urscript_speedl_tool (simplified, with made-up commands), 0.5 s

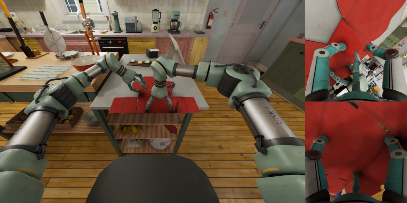R 37 431 439, 0 100 1, 1 1 -100, 142, tips 0 -81 146, 71 41 146, -70 41 146. L -64 378 561, 68 73 12, 19 -33 93, 57, tips 0 36 147, 32 -18 146, -31 -18 147. Base. Head 0 42. Camera 1285, 0 67 74, 100 0 0

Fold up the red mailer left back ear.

right: speedl(in_tool([0.000, 0.000, 0.000, 0.00, 0.00, 0.00]), a=5)
right: rq_move(19)
right: set_thumb([0.000, 0.000, 0.000])
right: set_index([0.000, 0.000, 0.000])
right: set_middle([0.000, -0.002, 0.000])
left: speedl(in_tool([-0.009, -0.001, 0.050, 0.00, 0.00, 0.00]), a=5)
left: rq_move(157)
left: set_thumb([0.000, 0.000, 0.000])
left: set_index([-0.003, 0.000, 0.000])
left: set_middle([0.000, 0.000, 0.000])
set_base([0.000, 0.000, 0.000])
set_head([0.00, 0.00])
